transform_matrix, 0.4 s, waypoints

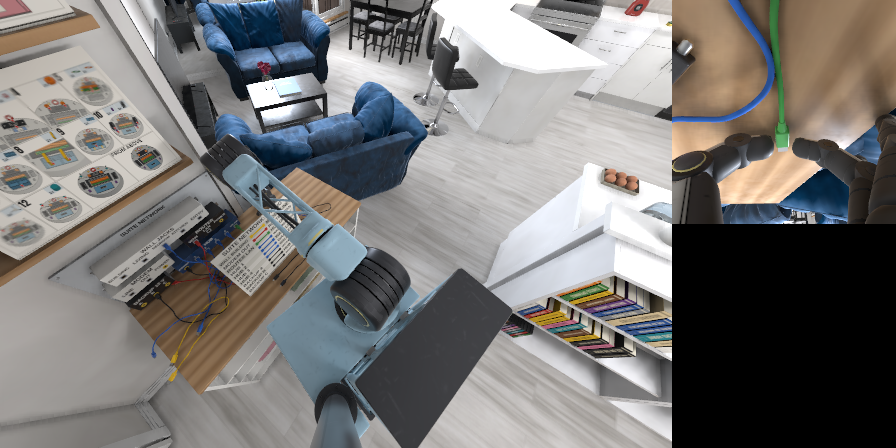R 875 -97 830, 28 -31 -91, 86 50 10, 19, tips 0 -23 158, 30 111 168, 0 19 160, -30 98 175. Base. Camera -8 158 1898, 41 -35 -84, -65 -76 0
matrix: -0.423 0.862 0.279 0.875 0.812 0.498 -0.306 -0.097 -0.403 0.097 -0.910 0.830; gripper: 0.019; thumb: 0.000 -0.023 0.158; index: 0.030 0.111 0.168; middle: 0.000 0.019 0.160; ring: -0.030 0.098 0.175
base: 0.000 0.000 0.000

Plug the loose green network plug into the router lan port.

matrix: -0.442 0.858 0.260 0.872 0.799 0.509 -0.320 -0.093 -0.407 0.066 -0.911 0.822; index: 0.030 0.104 0.172; middle: 0.000 0.019 0.159
